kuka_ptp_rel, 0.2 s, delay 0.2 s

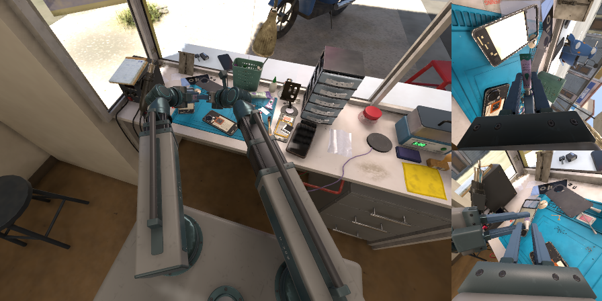R joints -33 71 71 38 -42 166, 597 309 99, 40 75 -53, 62 -64 -45, 20. L joints 30 17 17 40 -54 -126, 611 347 77, 77 -16 -62, 64 20 74, 20. Torso joints 515. Camera 27 22 672, 51 16 -84, 31 -95 0

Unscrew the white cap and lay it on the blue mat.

L: GRIP(12.1)
